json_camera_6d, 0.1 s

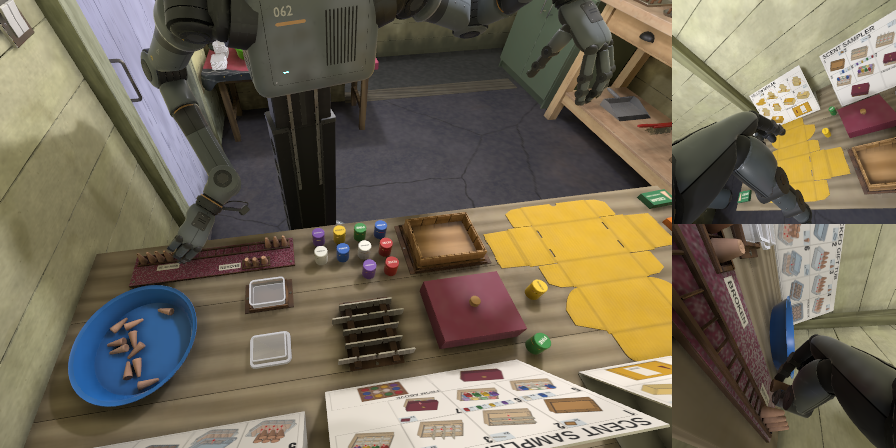R -398 78 814, -71 57 40, 8 64 -76, 2, tips 16 32 123, 24 58 125, 6 44 70, -13 40 62. L 444 -281 636, 1 63 78, -50 -67 55, 96, tips 17 13 122, 29 -106 123, 6 -107 125, -18 -107 121. Base. Camera 1551, -1 -62 -78
{"right": {"position": [-0.398, 0.078, 0.814], "rotation": [0.696, 0.510, 0.505, 0.083, 0.642, -0.762], "gripper": 0.002, "thumb": [0.016, 0.032, 0.123], "index": [0.024, 0.058, 0.125], "middle": [0.006, 0.044, 0.070], "ring": [-0.013, 0.040, 0.062]}, "left": {"position": [0.444, -0.281, 0.636], "rotation": [-0.864, 0.398, -0.310, -0.504, -0.669, 0.547], "gripper": 0.096, "thumb": [0.017, 0.013, 0.122], "index": [0.029, -0.106, 0.123], "middle": [0.006, -0.107, 0.125], "ring": [-0.018, -0.107, 0.121]}, "base": [0.000, 0.000, 0.000]}

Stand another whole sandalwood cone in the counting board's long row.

{"right": {"position": [-0.411, 0.073, 0.823], "rotation": [0.481, 0.660, 0.577, 0.204, 0.556, -0.806], "gripper": 0.000, "thumb": [0.016, 0.036, 0.123], "index": [0.024, 0.054, 0.124], "middle": [0.006, 0.044, 0.071], "ring": [-0.013, 0.040, 0.063]}, "left": {"position": [0.443, -0.280, 0.636], "rotation": [-0.864, 0.398, -0.309, -0.504, -0.669, 0.547], "gripper": 0.096, "thumb": [0.017, 0.013, 0.122], "index": [0.029, -0.106, 0.123], "middle": [0.006, -0.107, 0.125], "ring": [-0.018, -0.107, 0.121]}, "base": [0.000, 0.000, 0.000]}
